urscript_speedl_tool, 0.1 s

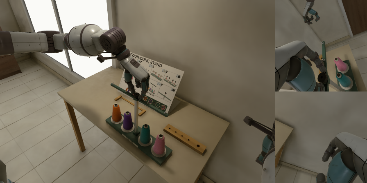R 457 547 344, 0 100 -1, 79 1 61, 20, tips 24 30 133, 25 87 135, 9 54 93. L 2 484 612, 0 100 1, -91 0 40, 11, tips 12 -37 153, 33 -82 154, 9 -55 87. Base. Camera 789, 1 61 79, 100 -1 0

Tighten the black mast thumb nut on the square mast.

speedl(in_tool([0.000, 0.000, 0.000, 0.00, 0.00, 0.00]), a=5) # right
rq_move(211) # right
set_thumb([0.000, 0.000, 0.000]) # right
set_index([0.000, 0.000, 0.000]) # right
set_middle([0.000, 0.000, 0.000]) # right
speedl(in_tool([0.000, 0.000, 0.000, 0.00, 0.00, 0.00]), a=5) # left
rq_move(226) # left
set_thumb([0.012, -0.021, -0.004]) # left
set_index([-0.005, 0.024, -0.004]) # left
set_middle([0.000, 0.000, 0.000]) # left
set_base([0.000, 0.000, 0.00])
